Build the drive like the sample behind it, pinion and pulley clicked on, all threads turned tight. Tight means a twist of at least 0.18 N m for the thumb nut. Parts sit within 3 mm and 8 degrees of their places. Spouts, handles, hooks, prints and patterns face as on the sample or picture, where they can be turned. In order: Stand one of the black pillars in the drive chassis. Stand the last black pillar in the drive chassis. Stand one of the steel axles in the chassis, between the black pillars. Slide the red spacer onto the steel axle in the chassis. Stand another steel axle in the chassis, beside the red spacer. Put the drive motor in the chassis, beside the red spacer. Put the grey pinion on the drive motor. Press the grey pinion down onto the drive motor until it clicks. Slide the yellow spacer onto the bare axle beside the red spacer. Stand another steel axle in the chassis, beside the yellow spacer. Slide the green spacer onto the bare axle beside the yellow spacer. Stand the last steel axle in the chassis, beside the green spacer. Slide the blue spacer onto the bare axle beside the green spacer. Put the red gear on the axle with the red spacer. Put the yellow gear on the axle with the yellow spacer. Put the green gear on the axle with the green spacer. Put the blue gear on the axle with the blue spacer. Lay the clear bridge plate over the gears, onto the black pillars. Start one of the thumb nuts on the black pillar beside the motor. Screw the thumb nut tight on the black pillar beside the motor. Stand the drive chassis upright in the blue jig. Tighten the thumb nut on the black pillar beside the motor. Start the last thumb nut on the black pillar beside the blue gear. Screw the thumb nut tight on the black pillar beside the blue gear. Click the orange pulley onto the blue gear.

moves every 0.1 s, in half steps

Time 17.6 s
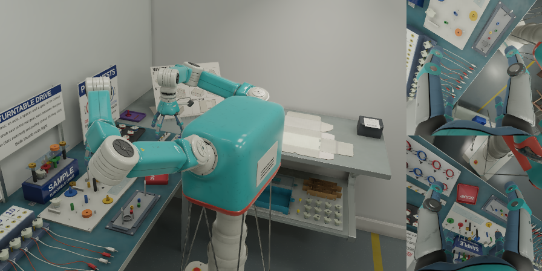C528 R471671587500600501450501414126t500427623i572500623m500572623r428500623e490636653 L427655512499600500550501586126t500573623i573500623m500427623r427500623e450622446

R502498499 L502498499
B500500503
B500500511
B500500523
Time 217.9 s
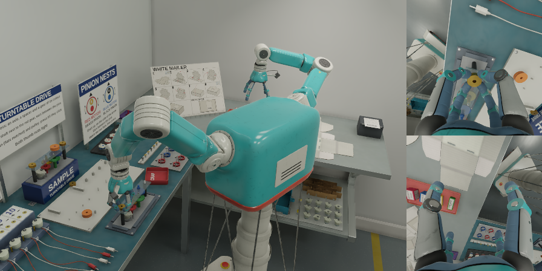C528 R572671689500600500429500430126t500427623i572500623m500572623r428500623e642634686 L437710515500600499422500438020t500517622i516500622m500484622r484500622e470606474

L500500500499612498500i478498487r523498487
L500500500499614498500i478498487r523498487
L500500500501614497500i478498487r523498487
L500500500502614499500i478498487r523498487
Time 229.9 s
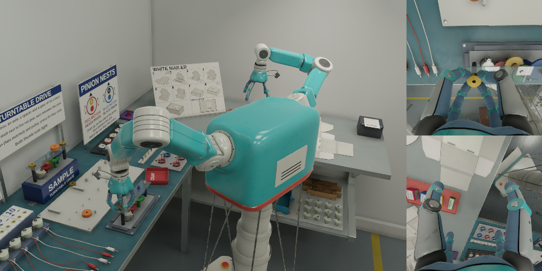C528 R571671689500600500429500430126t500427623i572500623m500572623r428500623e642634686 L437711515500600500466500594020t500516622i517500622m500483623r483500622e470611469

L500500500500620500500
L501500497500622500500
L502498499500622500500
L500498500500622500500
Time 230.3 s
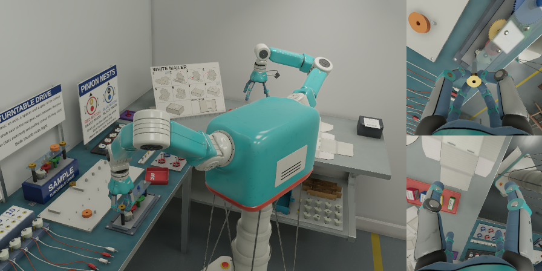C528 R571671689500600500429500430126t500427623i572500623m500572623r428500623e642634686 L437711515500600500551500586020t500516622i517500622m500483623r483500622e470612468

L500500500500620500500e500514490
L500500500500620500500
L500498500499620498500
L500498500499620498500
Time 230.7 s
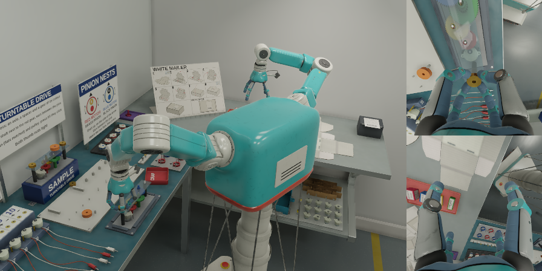C528 R571671689500600500429500430126t500427623i572500623m500572623r428500623e642635686 L437711515500600500599500515020t500516622i517500622m500483622r483500622e471614466

L500500500500620500500
L500500500502618499500t500491496i488500494m500514493r513500494
L500498500500600500500t500497499i496500498m500505498r505500498
L500500500500574500500t500501500i501500500m500499500r499500500
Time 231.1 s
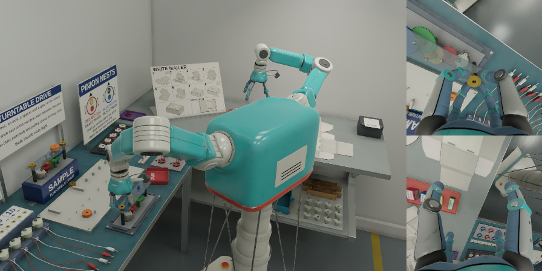C528 R571671689500600500429500430126t500427623i572500623m500572623r428500623e642635686 L437711515500600500581500441021t500517623i518500622m500482623r483500623e471615466

L502500499500540500500t500502500i502500500m500498500r498500500
L502500499500514500500t500503500i503500500m500497500r497500500
hold
Li502500500m500498500
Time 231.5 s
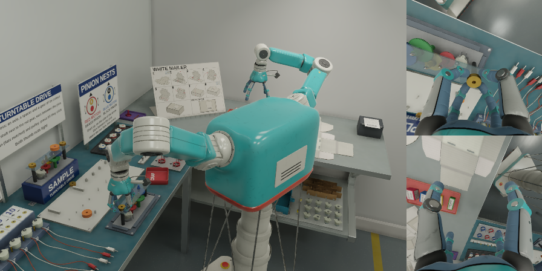C528 R571671689500600500429500430126t500427623i572500623m500572623r428500623e642635686 L437711515500600500573500432027t500520623i520500622m500480623r480500623e471615465

L500496500500496500500t500502500m500498500r498500500
L500496500500474500500t500502500i502500501m500498500r498500500
L500496500500444500500t500502500r498500500
L500496500500414500500i502500501e499500498
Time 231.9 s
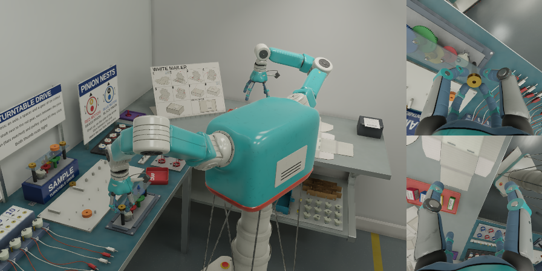C528 R571671689500600500429500430126t500427623i572500623m500572623r428500623e642635686 L437711515500600500589500455031t500522623i522500623m500478623r478500623e471615466

L500496500500392500500m500499500r499500500
L500496500500382500500
L502498499500380500500
L502498499501380502500
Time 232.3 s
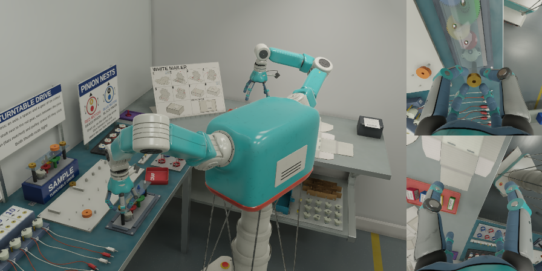C528 R571671689500600500429500430126t500427623i572500623m500572623r428500623e642634686 L437711515500600500592500538032t500522623i523500623m500477623r477500623e470614466

L501498497501378502500
L500496500500378500500
L500498500500380500500e498498504
L500498500500380500500
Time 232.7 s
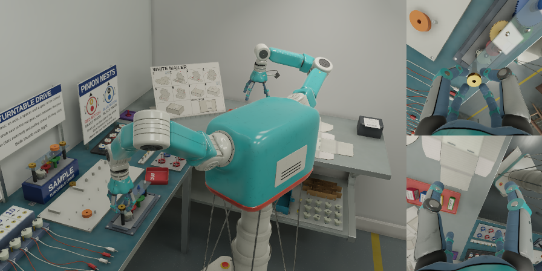C528 R571671689500600500429500430126t500427623i572500623m500572623r428500623e642634686 L437711515500600500529500596032t500522623i523500623m500477623r477500623e471612468

L502498499500380500500t500501500
L501498497500380500500
L500498500500380500500
L500496500500380500500
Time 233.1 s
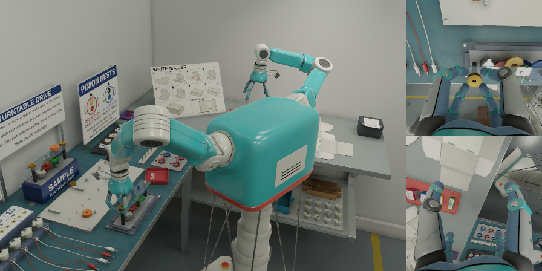C528 R571671689500600500429500430126t500427623i572500623m500572623r428500623e642634686 L437711515500600500444500583033t500523623i523500623m500477623r477500623e470610470

L500496500498380501500e499494506
L500498500498378501500
L500498500501380502500
L501498497501380502500
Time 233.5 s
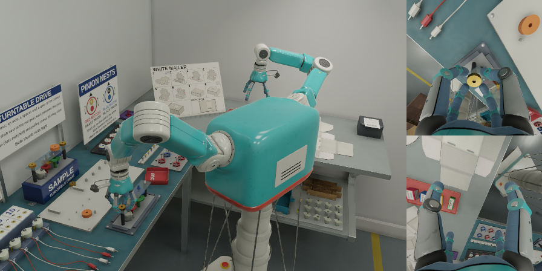C528 R571671689500600500429500430126t500427623i572500623m500572623r428500623e642634686 L437710515500600500400500509033t500523623i523500623m500477623r477500623e470608472

L502498499500380500500
L502498499500380500500
L500496500500382500500t500497500i496500500m500503500r503500500
L500496500500402500500t500496500i495500500m500504500r504500500
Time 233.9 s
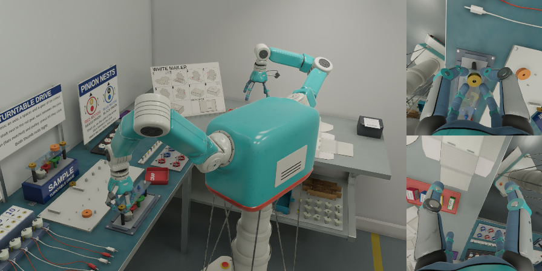C528 R571671689500600500429500430126t500427623i572500623m500572623r428500623e642634686 L437710515500600500428500430031t500522623i522500623m500478623r478500623e470605475

L500498500500426500500i495500500m500504500e497494507
L501500497500458500500t500496500i496500500m500504500r504500500
L502500499500490500500t500498500i499500500m500502500r502500500
L500500500500526500500t500498499i494500497m500505498r505500498
